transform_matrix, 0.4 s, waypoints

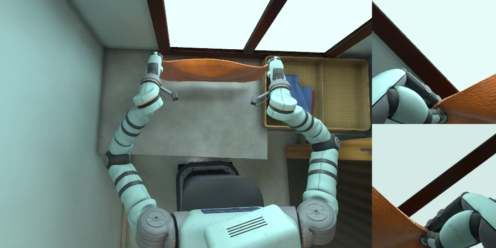R 583 -176 1066, 49 -13 -86, 87 -4 50, 0, tips 13 32 104, 18 41 105, 4 38 105. L 614 211 1068, 47 -10 -88, -88 2 -47, 0, tips 12 -31 105, 18 -42 106, 4 -40 106. Base. Camera 280 139 1989, 11 -1 -99, -5 -100 0
right matrix: 0.097 0.868 0.487 0.583 0.991 -0.040 -0.127 -0.176 -0.091 0.495 -0.864 1.066; gripper: 0.000; thumb: 0.013 0.032 0.104; index: 0.018 0.041 0.105; middle: 0.004 0.038 0.105
left matrix: -0.062 -0.882 0.466 0.614 -0.995 0.018 -0.098 0.211 0.078 -0.470 -0.879 1.068; gripper: 0.000; thumb: 0.012 -0.031 0.105; index: 0.018 -0.042 0.106; middle: 0.004 -0.040 0.106
base: 0.000 0.000 0.000

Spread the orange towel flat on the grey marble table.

right matrix: 0.098 0.866 0.491 0.593 0.991 -0.040 -0.126 -0.165 -0.089 0.499 -0.862 1.043; thumb: 0.017 0.066 0.085; index: 0.015 0.018 0.091; middle: 0.005 0.026 0.098
left matrix: -0.064 -0.883 0.466 0.623 -0.995 0.019 -0.101 0.222 0.080 -0.470 -0.879 1.044; thumb: 0.018 -0.069 0.084; index: 0.015 -0.018 0.092; middle: 0.005 -0.027 0.098
